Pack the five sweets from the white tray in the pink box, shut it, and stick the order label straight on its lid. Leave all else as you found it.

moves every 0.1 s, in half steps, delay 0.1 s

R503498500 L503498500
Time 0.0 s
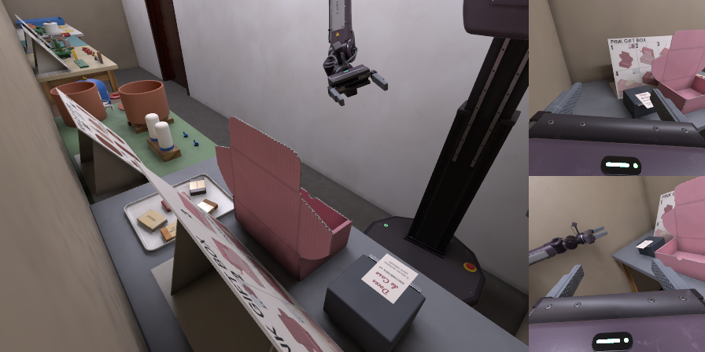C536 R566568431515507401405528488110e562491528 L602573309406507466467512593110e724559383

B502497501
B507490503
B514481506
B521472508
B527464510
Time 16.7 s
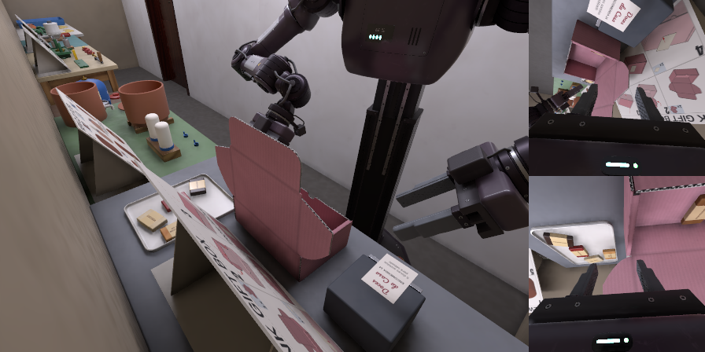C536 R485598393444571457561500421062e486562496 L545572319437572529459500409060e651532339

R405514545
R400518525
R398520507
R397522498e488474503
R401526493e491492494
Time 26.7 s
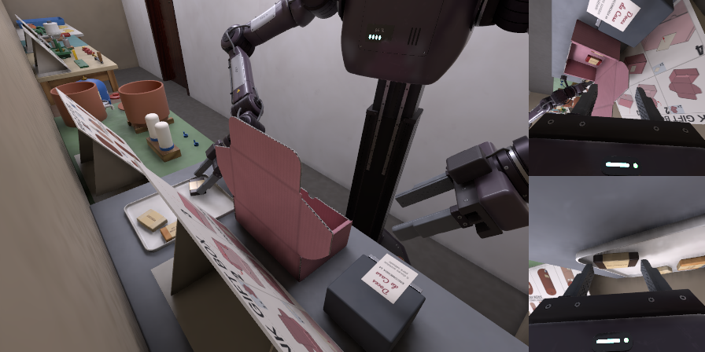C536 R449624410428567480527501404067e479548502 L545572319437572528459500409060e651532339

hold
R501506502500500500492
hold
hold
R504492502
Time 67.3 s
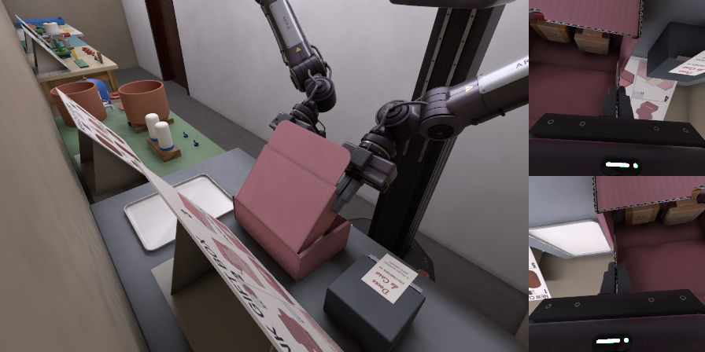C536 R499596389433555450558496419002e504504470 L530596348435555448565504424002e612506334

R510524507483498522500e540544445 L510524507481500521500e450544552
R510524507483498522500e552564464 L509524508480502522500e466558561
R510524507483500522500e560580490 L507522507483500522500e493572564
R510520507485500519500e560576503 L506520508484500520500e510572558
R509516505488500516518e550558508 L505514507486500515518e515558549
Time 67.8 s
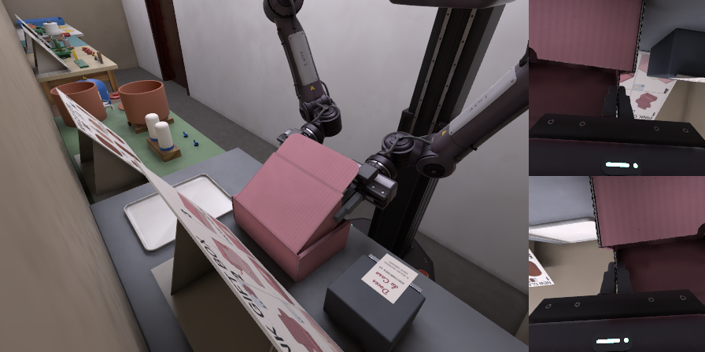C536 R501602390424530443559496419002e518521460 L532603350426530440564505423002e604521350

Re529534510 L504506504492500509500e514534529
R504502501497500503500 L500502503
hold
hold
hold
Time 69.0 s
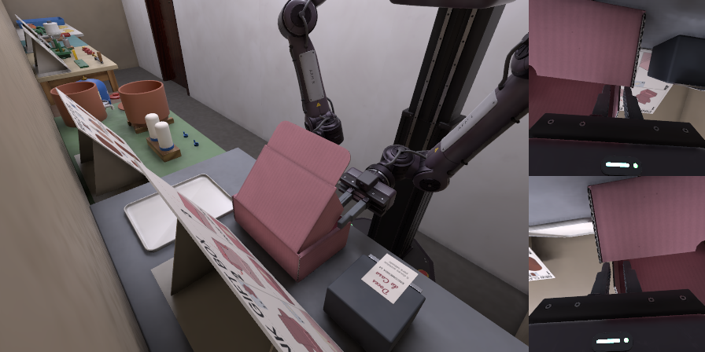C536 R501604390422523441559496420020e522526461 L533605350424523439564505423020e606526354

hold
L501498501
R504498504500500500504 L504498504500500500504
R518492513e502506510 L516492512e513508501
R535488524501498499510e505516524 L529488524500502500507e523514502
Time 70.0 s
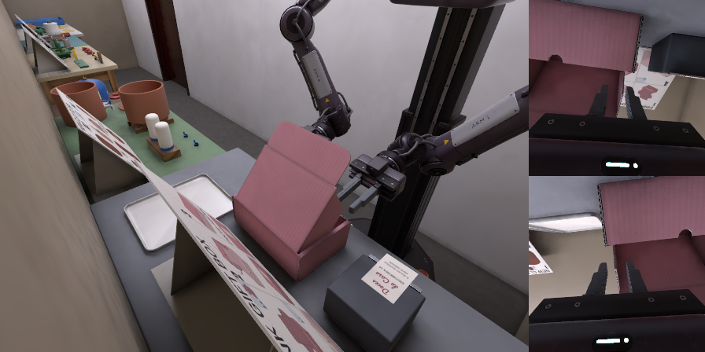C536 R509599398426522436565498424030e525532479 L540599359423526442561504421027e623533353

R504472517502474513500e477484552 L496464545500522492500e534488472
R498470517505468515500e464470551 L487454556502528489490e535478462
R495468517504468517500e464464548 L483450560504530487500e532472462
R498470517504468517500e467462548 L483452563504532487486
R499470516505468515500e469460548 L484454562504532487500
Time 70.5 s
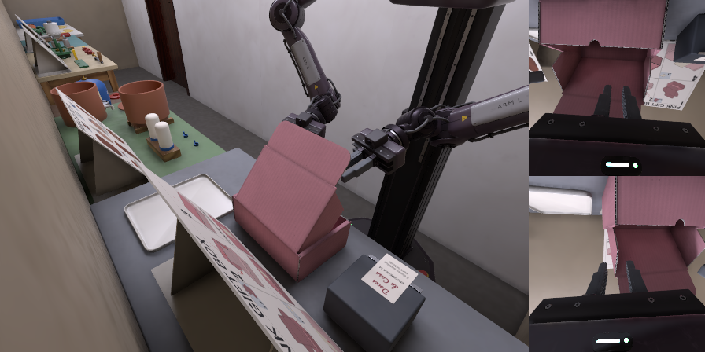C536 R509591402444516419583512445030e517525494 L537588374414536464539500408011e631527344

R498472514503466514500e474458546 L484454559504530487497
R495472512502466515500e478458542 L485454557504530487500
R496474510501468517500e482464538 L487454559502532486494
R499476507499468516500e486468533 L488454560502532486500
R497478506499466516500e489470530 L491464546504524490500
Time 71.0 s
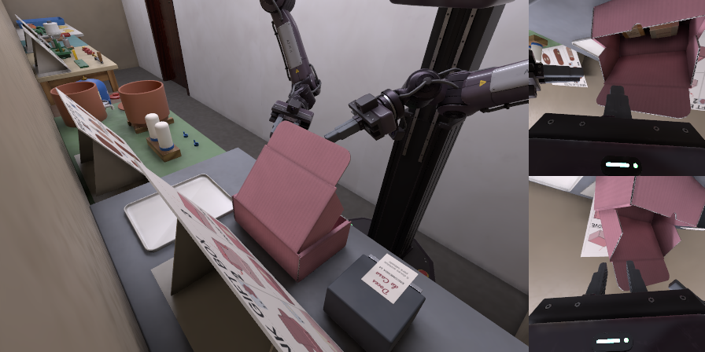C536 R508584405469511406593526473030e511514505 L532575390413548491510499401000e630515334

R497476503496466516500e491474524 L498484520
R499480501495468514500e492480512
R496482499495468514500 L503500500500502500500
R496484496495466514500
R497486494493466513500
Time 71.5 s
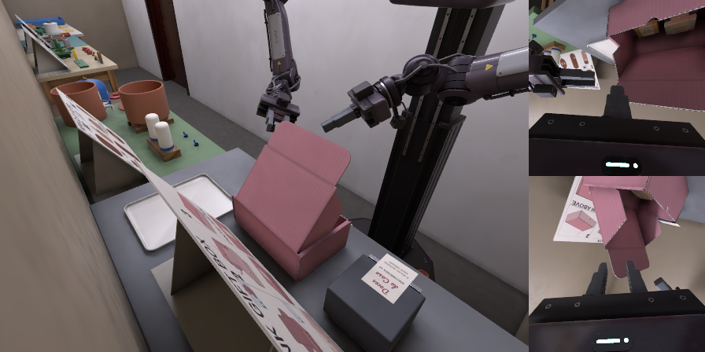C536 R506579405500505400592539502030e508508508 L532573393413550496505500400000e630513333

R498486493491468513500
R498486490489468512500
R497488489489468512500
R498490487488468513500
R498492487486468512500
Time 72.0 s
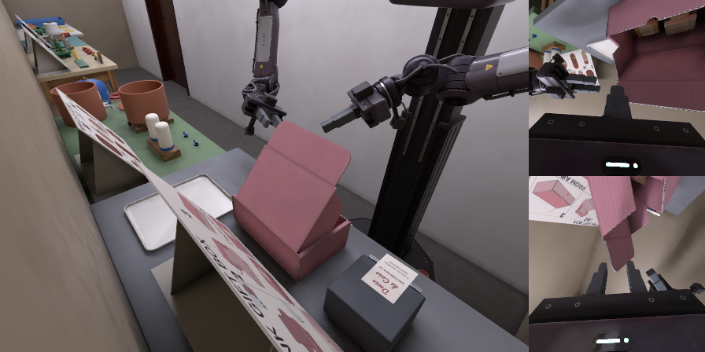C536 R504576402530497405583551525030e508511501 L532573392413550496505500400000e630513333

R498490487488468510500
R498490487489468512500
R497492489489468512500
R495494490489468512500
R497494492489468512500
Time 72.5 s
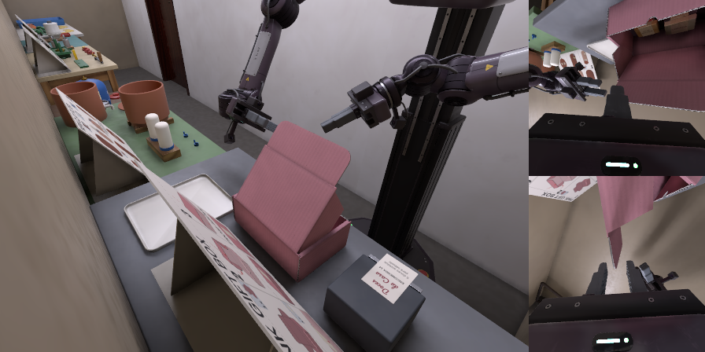C536 R502575399558492419566563542030e515524487 L532573392413550496505500400000e630513333

R501494496490476507500e523522437
R504494498494488503500
R504496501
hold
L503498503
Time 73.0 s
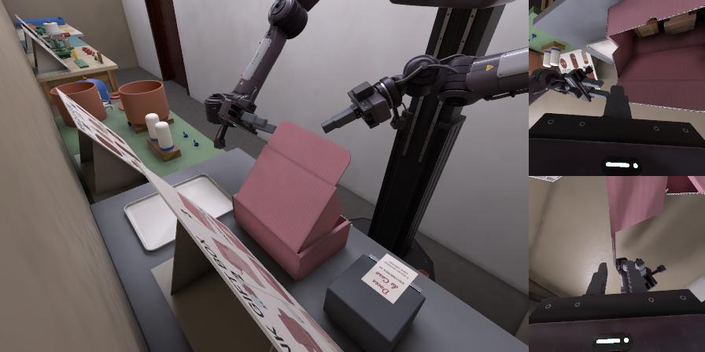C536 R502574398568491427559567546030e518526479 L532573392413550496505500400000e630513333

hold
hold
R504498498
hold
R504496501
hold
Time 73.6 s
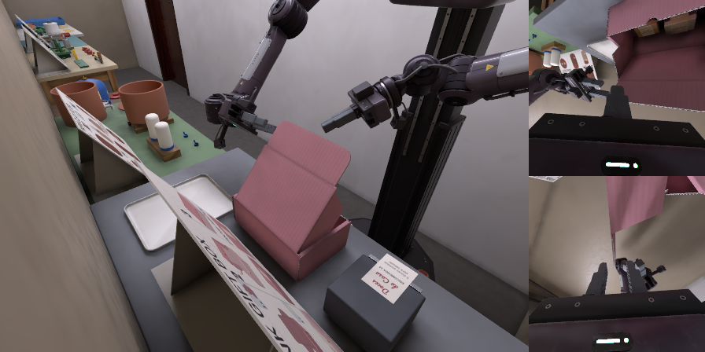C536 R502574398568491427559567546030e518526479 L532573392413550496505500400000e630513333

hold
R512494481503500497500
R521490465504500496500
R527492462
R526496469501502499470
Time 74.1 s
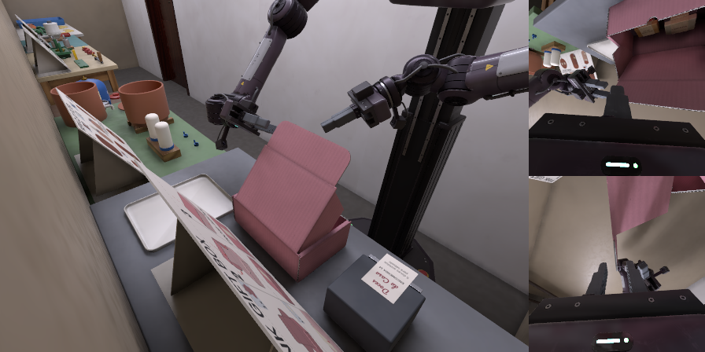C536 R504573394567491427560565547030e518526478 L532573392413550496505500400000e630513333

R518496481
R508498494
hold
R504498501
hold
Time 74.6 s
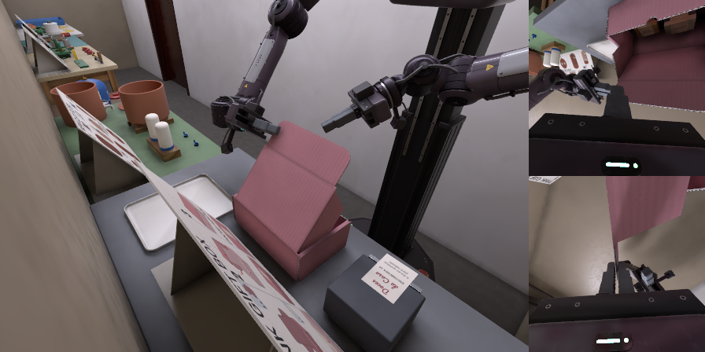C536 R507573389567491426561564547002e518526476 L532573392413550496505500400000e630513333

hold
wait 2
R509504505489500515500
R513510509477500531500
R516518512466500542500
R518522513461500551500
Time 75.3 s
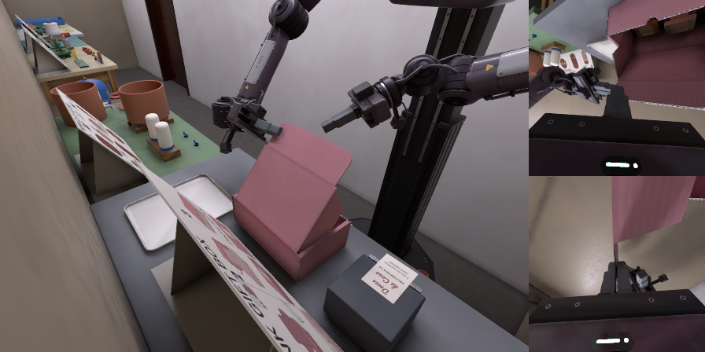C536 R509575391568492427550578538002e520528474 L532573392413550496505500400000e630513333

R516526512457500556500
R516528509454500559500
R513530507453500560500
R509530505453500560500e515506481
R506530503454500559500e504502493
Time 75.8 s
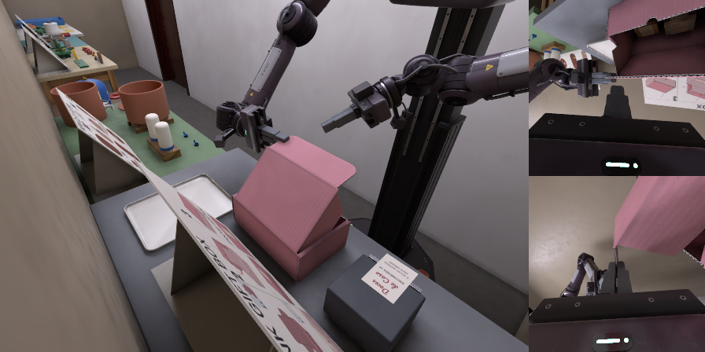C536 R512583393570500429501600500002e525531469 L532573392413550496505500400000e630513333

R504530501454500559500e500500497
R501528499456500557500e501500496
R497524497460500553500e503500494
R497520497464500548500e501498496
R497516497469500542500e499498499
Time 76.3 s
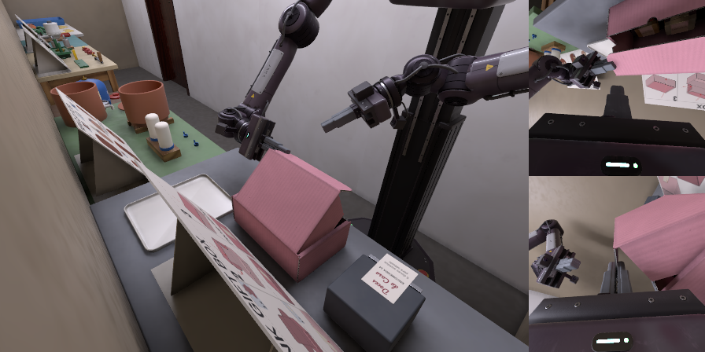C536 R512591393569506428456583465002e525531469 L532573392413550496505500400000e630513333

R497510497479500529500e497498500
R500504500487500518512e497498500
R501500501
R504498501503500500513
R506496503507500493500
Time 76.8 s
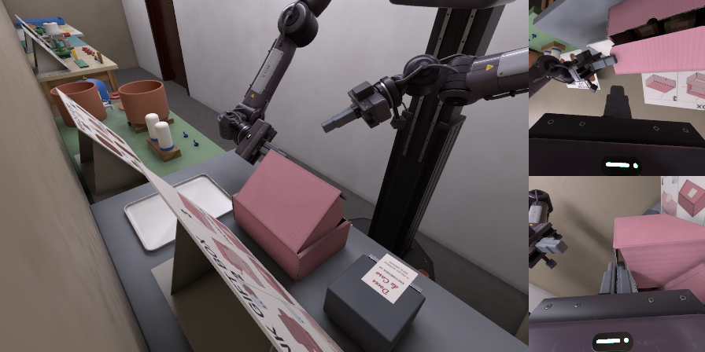C536 R511594392567509426439564452006e525531469 L532573392413550496505500400000e630513333

R504494504508500488500
R500494508508502491500
R492496514506502497500
R483496528503500497500
R475496539501500496500
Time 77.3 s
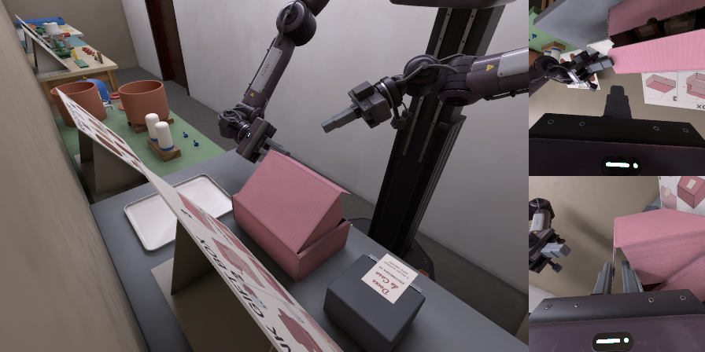C536 R510593395567509427444571457015e523530472 L532573392413550496505500400000e630513333

R472496545507500493500
R473492541511500488497
R472486518516508485500
R473484494523518483495
R474484484525520485500
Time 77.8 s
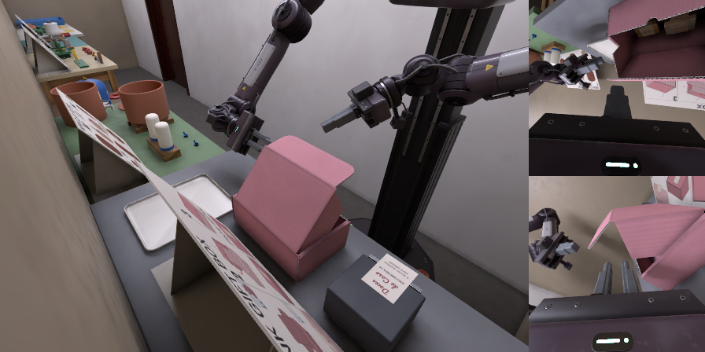C536 R501592403565510425451581468011e519527478 L532573392413550496505500400000e630513333

R474484484525520485500
R472484483525522485500
R474484484526522483500
R474484484526522483500
R474486484525522485497
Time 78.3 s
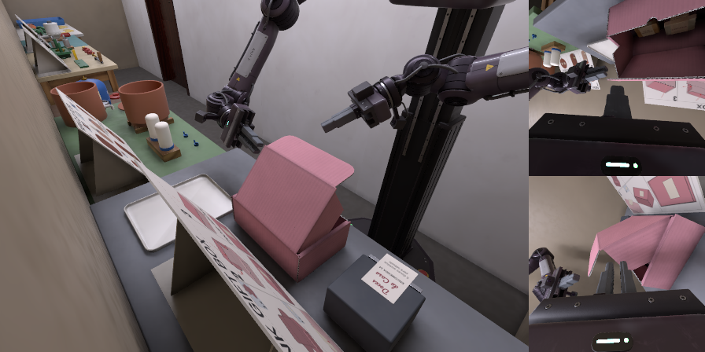C536 R493588398551520416461592498010e509516482 L532573392413550496505500400000e630513333

R475492483526522486500
R476494478526522486490e469442507
R478498477525522488500e476450511
R481500477524524489500e482460508
R482504475524524489500e488468508
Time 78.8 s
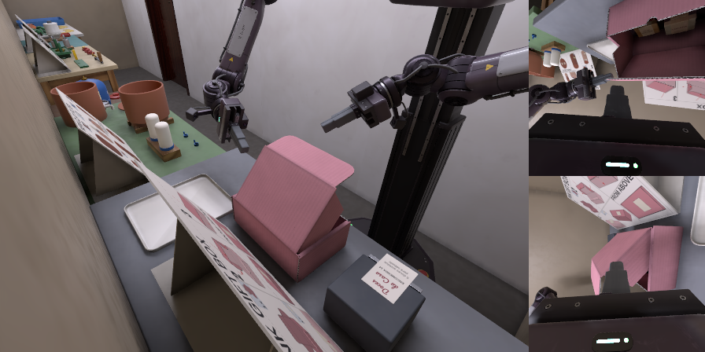C536 R485587392536535414477593528000e501501485 L532573392413550496505500400000e630513333

R483508471526524489500e492478503
R485512470526526489500e494486497
R486514468525526490500e497490489
R489518465524526492500
R491520462524526492500
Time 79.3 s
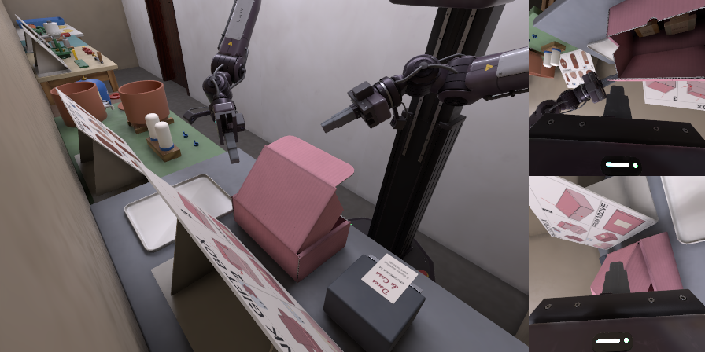C536 R481590385522550416495586550000e499497485 L532573393413550496505500400000e630513333

R491524462525526493500
R491524462524528495500
R493524464525528493500
R493524464525526493500
R493524464524526495500
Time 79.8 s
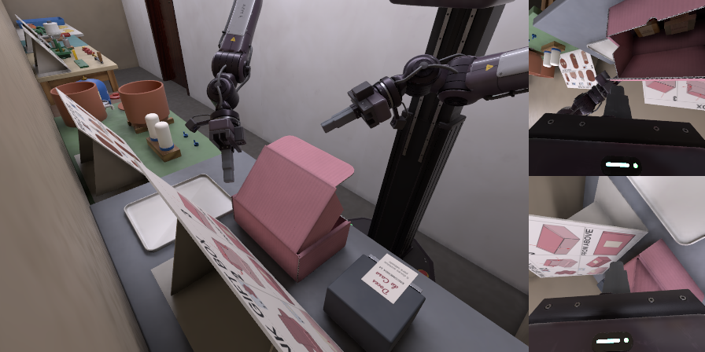C536 R477598373505569428519570568000e500497472 L532573392413550496505500400000e630513333

R493522466522526493500
R496512480514516497500
R501502496
R503498503500502500500
hold
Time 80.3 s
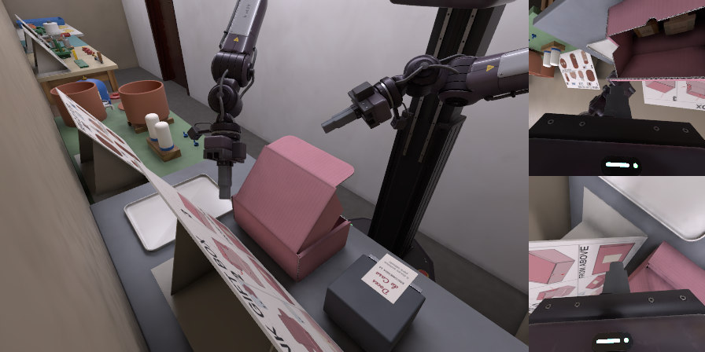C536 R476602367497578437532560573000e503498464 L532573392413550496505500400000e630513333

hold
R501498501
hold
hold
R501500501
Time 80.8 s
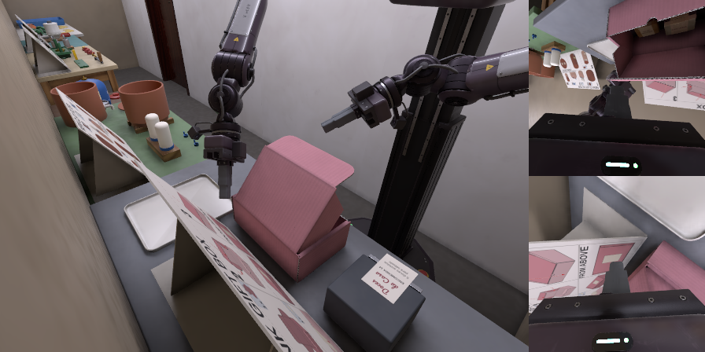C536 R476602367497578437533560573000e503498464 L532573392413550496505500400000e630513333

hold
hold
hold
R508512491
R515528481500498500500 L497502503
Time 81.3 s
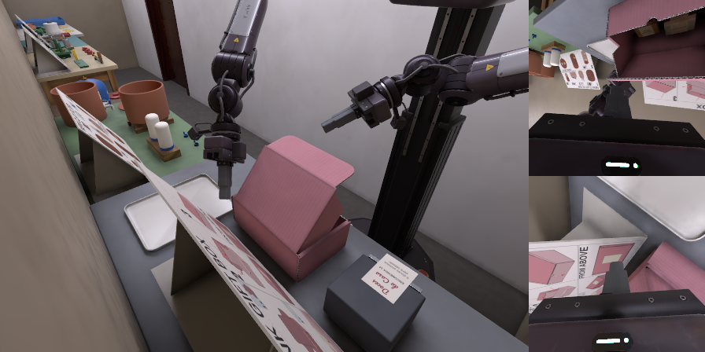C536 R476604366497578437532560573000e504500463 L532573392413550496505500400000e630513333

R517534478 L478512507
R513530482 L458522507500498500500
R512528492 L456526503
R510526501 L464524497
R510516504 L479518494
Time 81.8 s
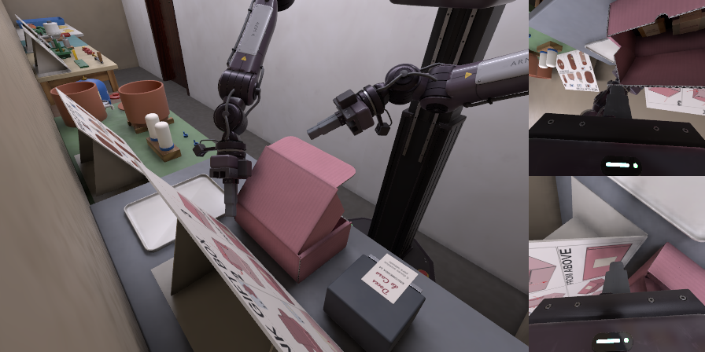C536 R479613362498578437532560573000e510507456 L522579393413550495506500400000e624516336

L490516493
L500530497
L503550500e489516515
L496560496
L485560489
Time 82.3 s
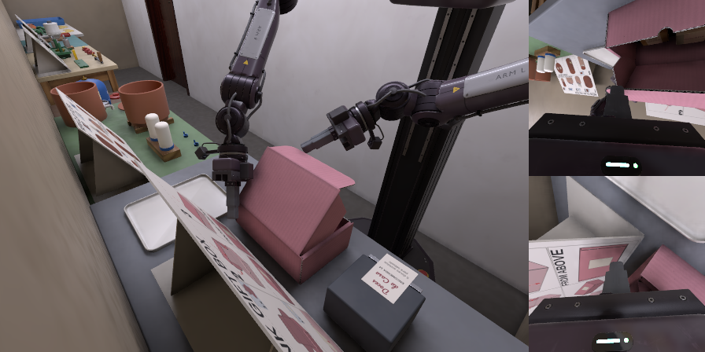C536 R480613363498578437532560573000e510508456 L521588392413550495506500400000e622519339

L477554481
L469546474
L463532466e476502511
L463520466
L478508480
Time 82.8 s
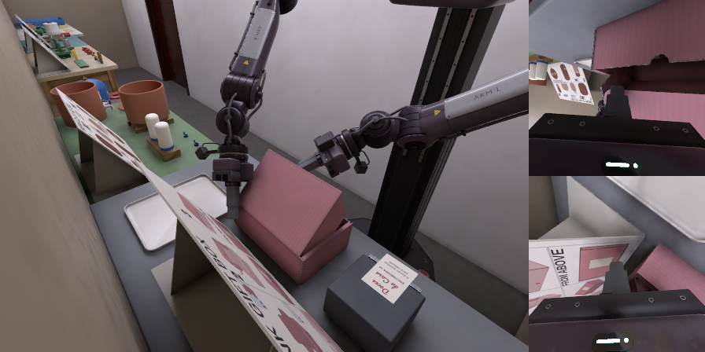C536 R479613362498578437532560573000e510508456 L511601384413549495505500400000e617523344

L501500499
L526488519
L542476531
L544464535e515490487
L540454534e511486483
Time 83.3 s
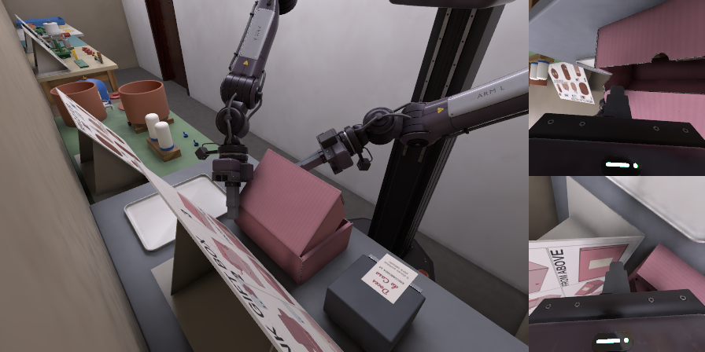C536 R479613362498578437532560573000e510508456 L517598388413550495506500400000e620523343

L532444527
L522442520
L513462512
hold
hold
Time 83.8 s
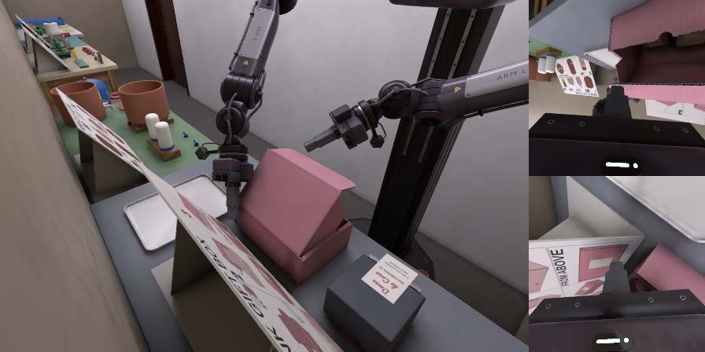C536 R479613362498578437532560573000e510508456 L523586393414550495506500400000e623519339

L500498503
hold
hold
R505498494501498501500 L525496515
R508498486501496501500 L543496524500498500500e509506502
L530508514e500506506
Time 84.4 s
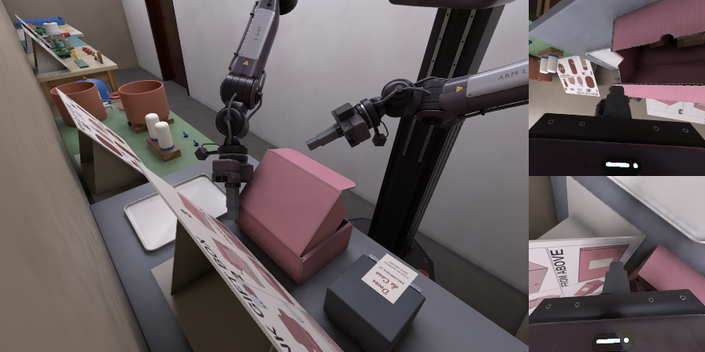C536 R480614361498578438531560574000e511508455 L526586395414550495506500400000e624520339

R506496497 L503518500500498500500
L490516493
R501498501 L488510492
L493512493
L496520496
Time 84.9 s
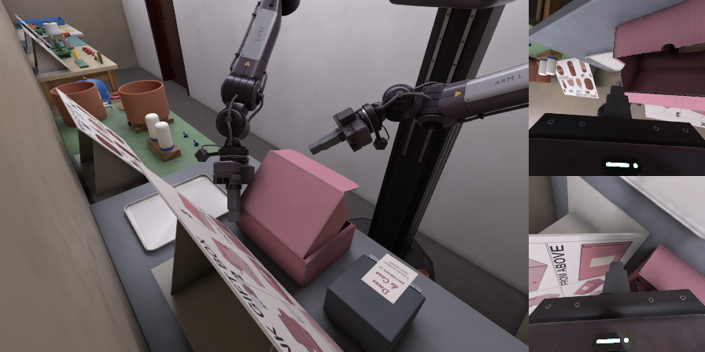C536 R480613360499578438530560574000e512508454 L526590394414550494507500400000e623521340

L494530495
L487534488
L478534483
L472530477e482502508
L468526470e479498505
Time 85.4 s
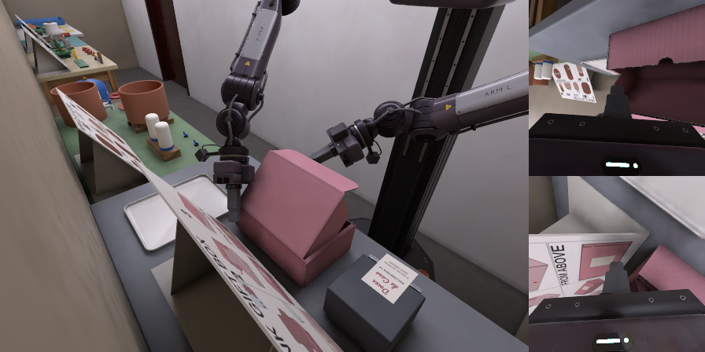C536 R480613360499578438530560574000e512508454 L521598391414550494507500400000e622523343

L463520469
L462516468
L463512469
hold
L501498499
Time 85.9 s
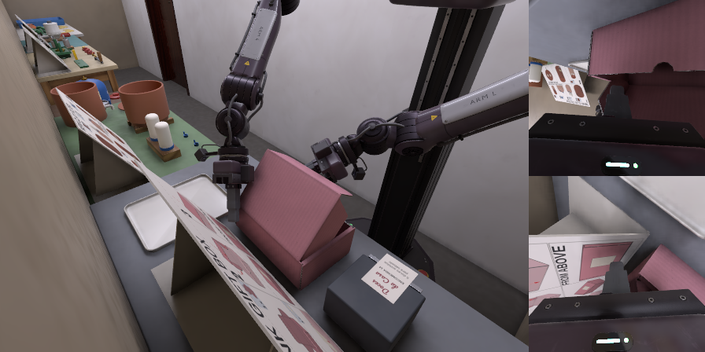C536 R480613360499578438530560574000e512508454 L511603382413550493508500400000e617524345

L525490520
L544480535e512496492
L548468539e514492488
L541456535e514490485
L534448528e513488482
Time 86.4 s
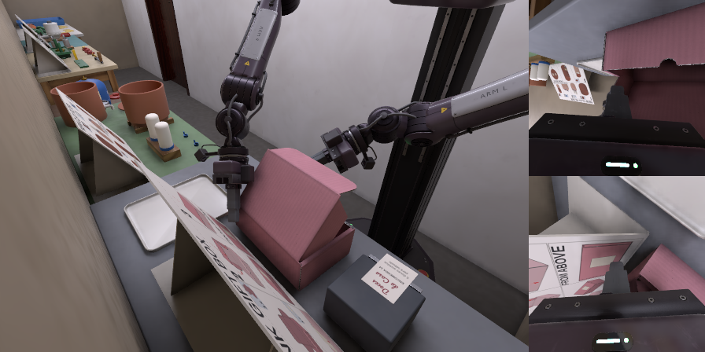C536 R480613360499578438530560574000e512508454 L521596390414550494507500400000e621522342

L524446522e512486484
L513464512e507490490
hold
hold
hold
hold
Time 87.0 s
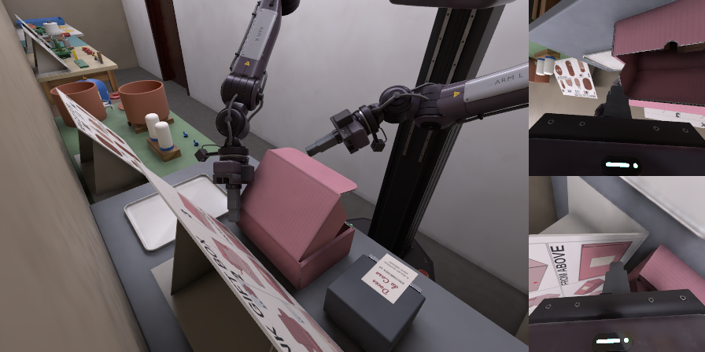C536 R480613360499578438530560574000e512508454 L524589393414550494507500400000e623520340

hold
hold
R503498503
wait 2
L492480485500502500500
L482460470500504500500
L479452464500504500500
L480458465500504500500
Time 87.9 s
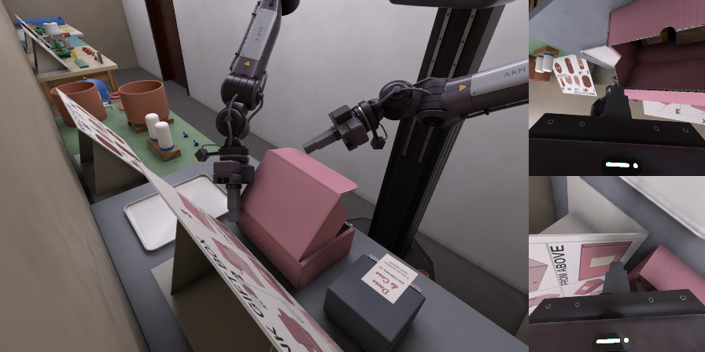C536 R480613360499578438530560574000e512508454 L520582387414550496505500400000e625515335

L482482470
L485508478500502500500e493490496
L493522490e489500503
L500528500e489510509
L501536501
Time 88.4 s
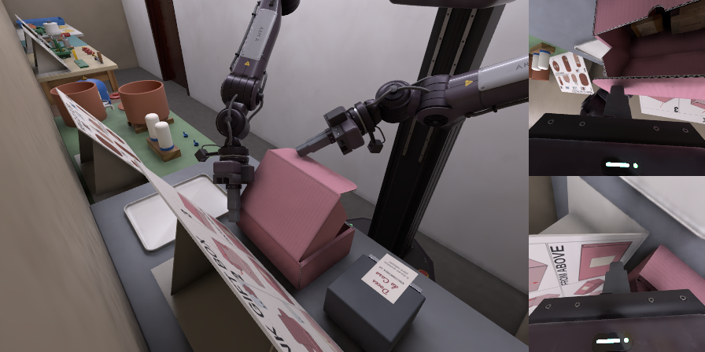C536 R480613360499578438530560574000e512508454 L517583382413550497503500400000e625513334

L499538499
L496536496
L493532493
L493526493
L494520495
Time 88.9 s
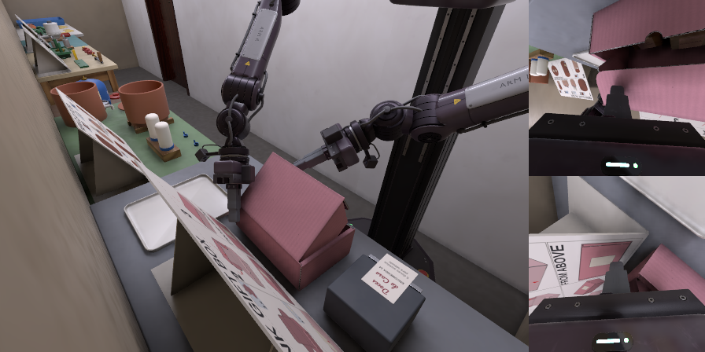C536 R480613360499578438530560574000e512508454 L515593381413550497503500400000e622518338

L496516496
L496514496
L497512497
L500514500
L503520503e490504507
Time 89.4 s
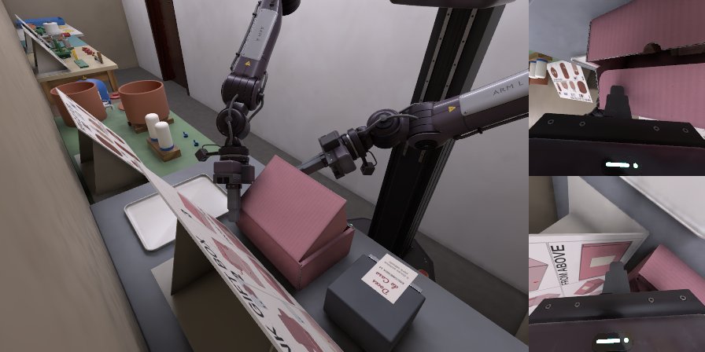C536 R480613360499578437530560574000e512508454 L515597381413550497503500400000e622519340

L504524504
L504524504
L507524504
L507522504
L506520503
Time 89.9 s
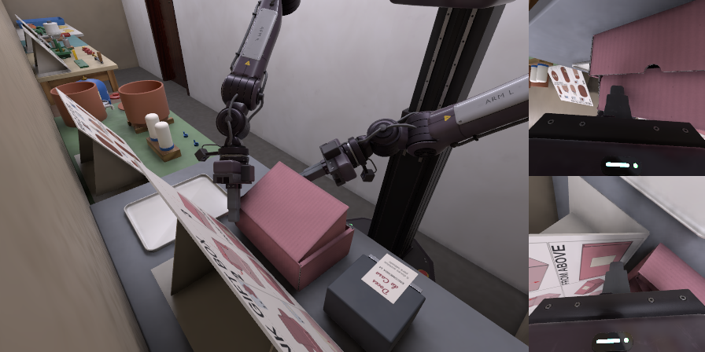C536 R480613360499578437530560574000e512508454 L517604382413550497503500400000e621522342

L504514504
L506504503
L512484508
L521462516
R502500504 L531442526e515478475
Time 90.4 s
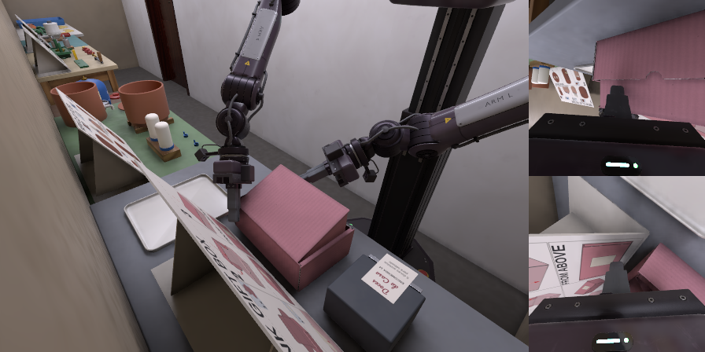C536 R480613360499578437530560574000e512508454 L520602384414550497503500400000e623522341

L537436528e516476474
L523458519
L509486508
hold
hold
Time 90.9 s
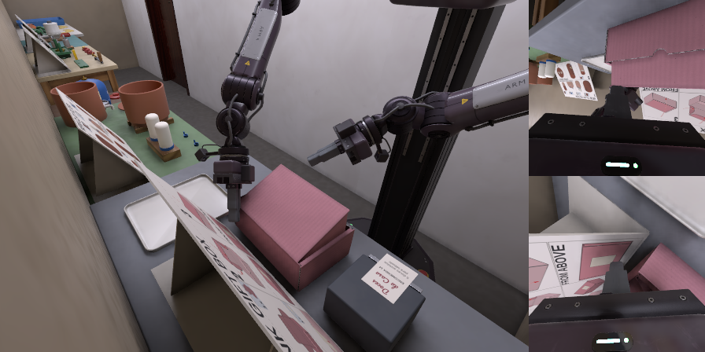C536 R480613360499578438530560574000e512508454 L525593388414550497504500400000e625519338

hold
hold
L500500503
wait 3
R494474497500502500500 L514502485489502500500
R487448493499506501500 L527504468477504501510
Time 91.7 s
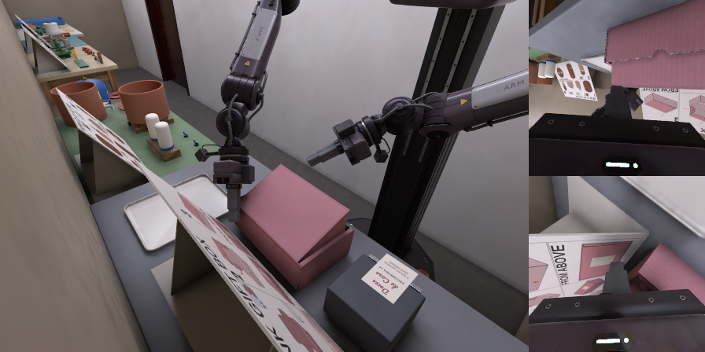C536 R480612360499578438531559574000e511507454 L525593387414550496503497400000e626519338

R496424499497502503500e463446523 L540506450466506501507
R519422512497494503500e459438536 L550510440458508502509
R545442517493484507500e469454537 L554508435455510502500
R567470516491474510500 L554508435455508502507e536498493
R576486515491470513500 L552510434455508502500e545506498
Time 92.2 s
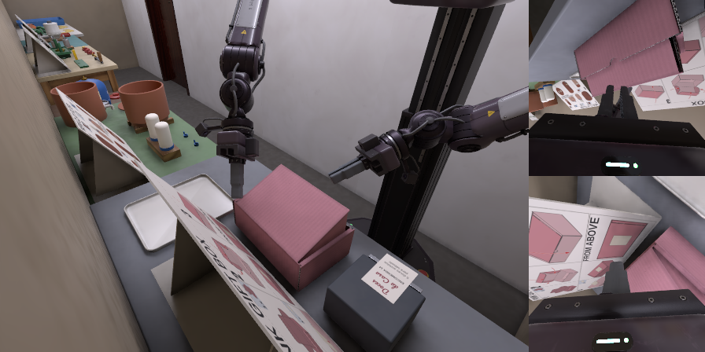C536 R487596362500575434520565574000e501494464 L538596370412545484496459409010e633516335

R576490512491470513500 L552510434455508502504e545506501
R576490512491470513500e497504519 L551508436455508502500e541504503
R574494514491470513500e498510520 L553510437455508502504e541506505
R564506516492476509500 L553508437455508502500
R549520515495484506500 L553508437455508502503
